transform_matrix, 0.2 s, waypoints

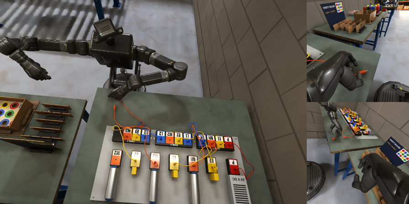R 420 -319 985, -19 18 -97, 70 71 0, 12, tips 17 28 106, 17 66 108, 6 43 74, -10 40 66, -21 39 59. L 419 59 852, -36 -37 -86, -72 69 0, 12, tips 17 -28 107, 18 -66 108, 6 -44 74, -10 -40 66, -22 -39 60. Base. Camera 942 297 1742, -48 4 -88, -7 99 8
right matrix: -0.685 0.705 -0.186 0.420 0.681 0.709 0.183 -0.319 0.261 -0.002 -0.965 0.985; gripper: 0.012; thumb: 0.017 0.028 0.106; index: 0.017 0.066 0.108; middle: 0.006 0.043 0.074; ring: -0.010 0.040 0.066; little: -0.021 0.039 0.059
left matrix: -0.595 -0.721 -0.355 0.419 -0.621 0.693 -0.366 0.059 0.510 0.003 -0.860 0.852; gripper: 0.012; thumb: 0.017 -0.028 0.107; index: 0.018 -0.066 0.108; middle: 0.006 -0.044 0.074; ring: -0.010 -0.040 0.066; little: -0.022 -0.039 0.060
base: 0.000 0.000 0.000

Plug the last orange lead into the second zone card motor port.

right matrix: -0.685 0.705 -0.183 0.420 0.681 0.709 0.180 -0.319 0.257 -0.001 -0.966 0.984; thumb: 0.017 0.027 0.108; index: 0.018 0.067 0.108; middle: 0.006 0.043 0.073; ring: -0.010 0.040 0.065; little: -0.022 0.039 0.059
left matrix: -0.596 -0.722 -0.352 0.421 -0.622 0.692 -0.366 0.059 0.508 0.001 -0.861 0.846; gripper: 0.013; index: 0.017 -0.067 0.108
